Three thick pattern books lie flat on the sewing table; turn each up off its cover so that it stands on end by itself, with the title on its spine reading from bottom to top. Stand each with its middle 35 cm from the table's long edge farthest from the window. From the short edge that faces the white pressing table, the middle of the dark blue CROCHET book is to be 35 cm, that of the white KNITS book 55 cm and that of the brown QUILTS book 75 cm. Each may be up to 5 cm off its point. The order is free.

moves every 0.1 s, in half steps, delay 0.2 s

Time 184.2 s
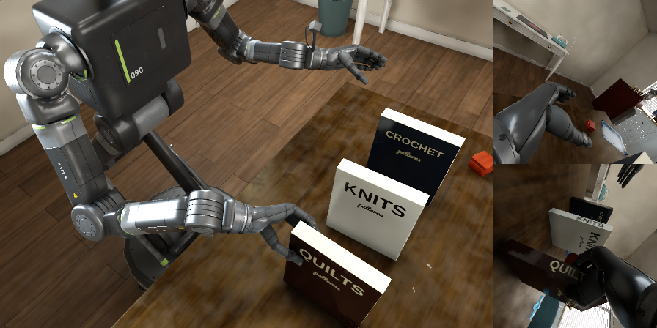C549 R521679346569545444561505579031t514517624i523563625m504563625r487562622l472561609e407682372 L577661470577524441439500421092t515507625i521400626m504400626r487400621l472400605e480679535

R499504498t500497499i501506500m500506500r500506500l500506500
R499504498t501496500i499511500m500511500r500511499l500512500
R498504501t502493500i498515500m500515500r500514499l500516500
R494500505t501490500i498517500m500517500r500513500l499520500
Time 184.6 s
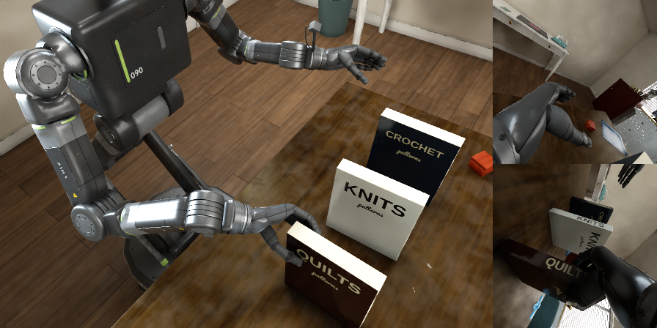C549 R521679345569545444561505579038t513515624i524568625m504567625r487568622l472567609e406683372 L577661470577524441439500421092t515507625i521400626m504400626r487400621l472400605e480679535

R489492508t501487500i498517500m500518500r500517500l500518498
R478486514t501485500i499517500m500518500r500520500l500516496
R468480521t501488500i499513500m500514500r500517500l501511496
R453470534l500507497
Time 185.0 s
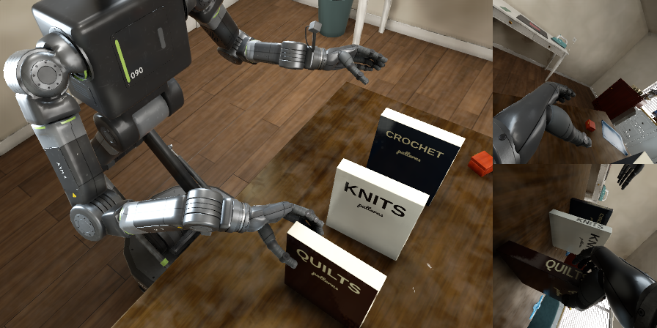C549 R520678347569545444561505579072t515503624i522589626m504589626r487587622l472591608e405683372 L577661470577524441439500421092t515507625i521400626m504400626r487400621l472400605e480679535

R441460545e465514520
R433456551e462514522
R433456551e465512520
R440462543e471508514
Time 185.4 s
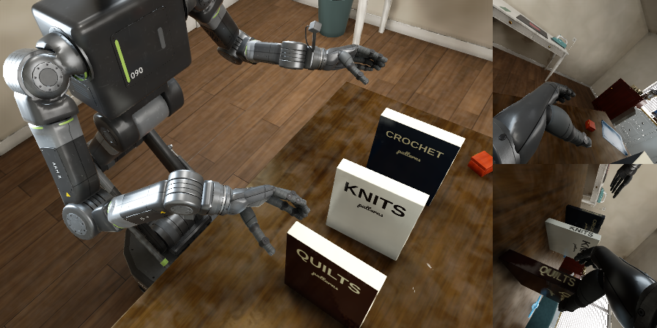C549 R510672354569545444561505579092t515493624i521600626m504600625r487600622l473598606e399685374 L577661470577524441439500421092t515507625i521400626m504400626r487400621l472400605e480679535

R455472533
R473482517
R489492505
hold
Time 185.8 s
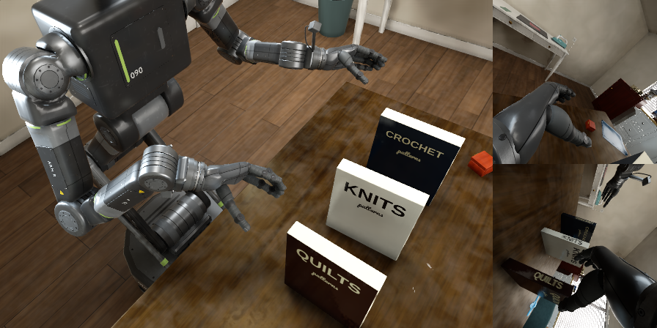C549 R499665363569545444561505579092t515493624i521600626m504600625r487600622l473598606e393687377 L577661470577524441439500421092t515507625i521400626m504400626r487400621l472400605e480679535

hold
hold
hold
R502500499
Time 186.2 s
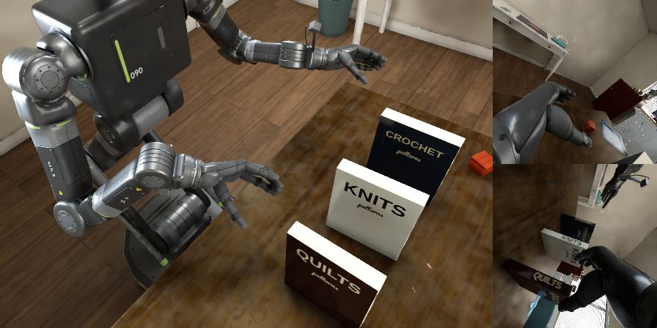C549 R498665363569545444561505579092t515493624i521600626m504600625r487600622l473598606e392687377 L577661470577524441439500421092t515507625i521400626m504400626r487400621l472400605e480679535

hold
hold
R500500497
hold
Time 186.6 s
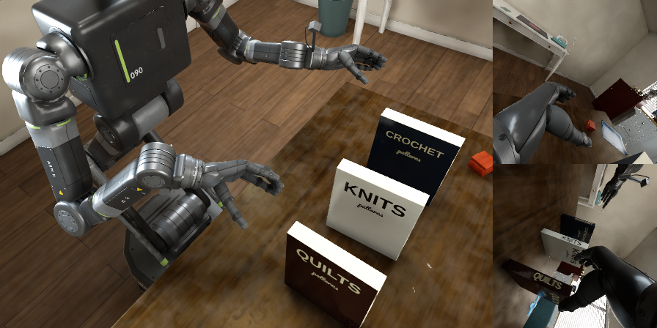C549 R498665363569545444561505579092t515493624i521600626m504600625r487600622l473598606e393687378 L577661470577524441439500421092t515507625i521400626m504400626r487400621l472400605e480679535

hold
hold
hold
hold
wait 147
done
